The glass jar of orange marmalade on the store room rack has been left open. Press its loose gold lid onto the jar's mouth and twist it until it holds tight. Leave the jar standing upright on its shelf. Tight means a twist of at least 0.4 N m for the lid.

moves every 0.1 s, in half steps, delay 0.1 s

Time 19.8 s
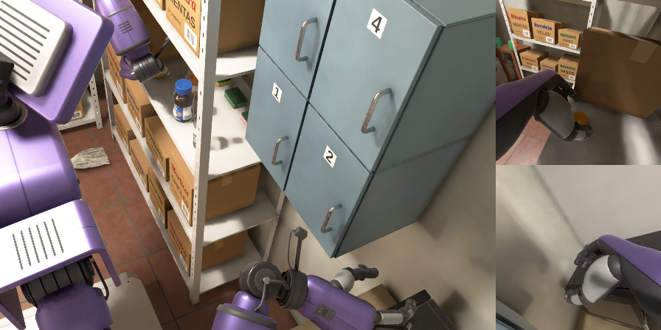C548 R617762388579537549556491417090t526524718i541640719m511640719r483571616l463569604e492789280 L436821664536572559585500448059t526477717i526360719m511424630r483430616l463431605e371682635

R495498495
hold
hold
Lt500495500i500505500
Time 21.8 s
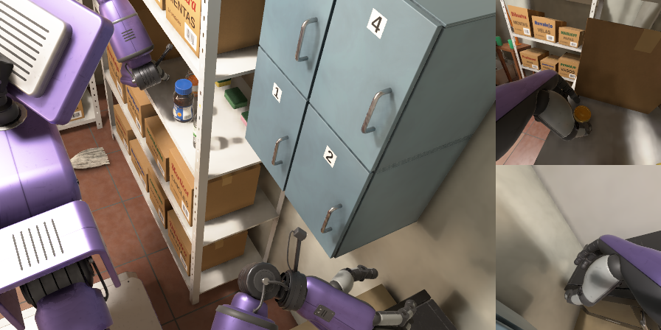C548 R616762388579537549556491417090t526524718i541640719m511640719r483571616l463569604e492789280 L437827662536572559585500448047t528469718i527367719m511424630r483430615l463432604e377687635

Lt497500500
Lt498500500
Lt497500500
hold
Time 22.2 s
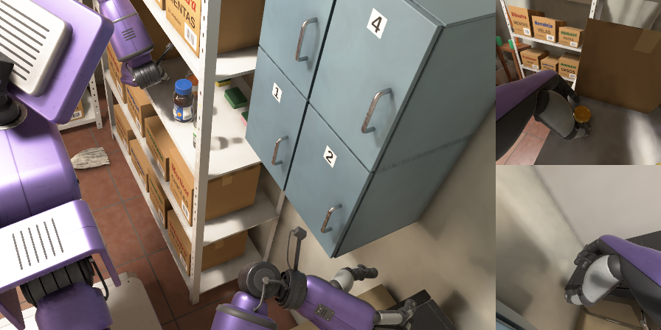C548 R616762388579537549556491417090t526524718i541640719m511640719r483571616l463569604e492789280 L437827662536572559585500448048t527469718i526367719m511424630r483430615l463432604e377686635

R492500497497496504500 L496498499t499494500i500505500
R480506497492490509500 L496492499e508516503
R468510497486484514500 L496490499e505520505
R460514499481480517500 Lt500495500i500504500e512516502
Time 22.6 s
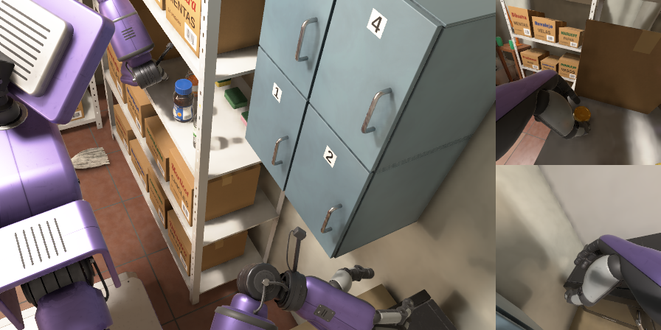C548 R613764388573544552562491422090t526524718i541640719m511640719r483571616l463569604e490784275 L437826662535573559586500448040t526464718i526371719m511424630r483430615l463432604e374687636

R458514499478478521500 Lt500496500i500504500
R460518499478476523500 Lt500495500i500504500
R457516503480476523500 L498498498t500493500i500504500
R455516505480476523500 Lt500493500i499504500
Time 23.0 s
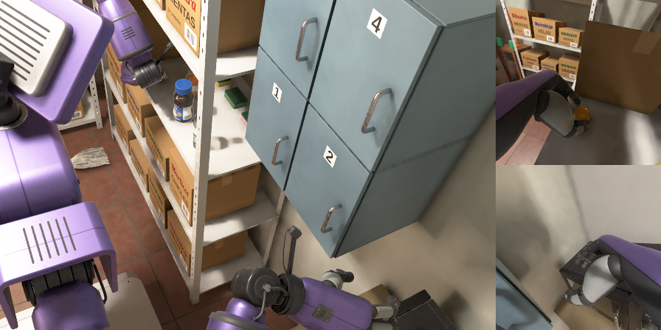C548 R603770390555563555576491436090t526524718i541640719m511640719r483571616l463569604e486773268 L437826662535572559586500448033t526458718i527375719m511424630r483430615l463432604e375688636

R454520511478474521500 Lt500493500i499504500
R454528519480474521500 Lt500494500i500505500
R452540533487474518500e523438494 Lt501494499i501506499m500500499r500500499l500500499
R451554549496476512500e518466501 Lm500500497r500500497l500499497
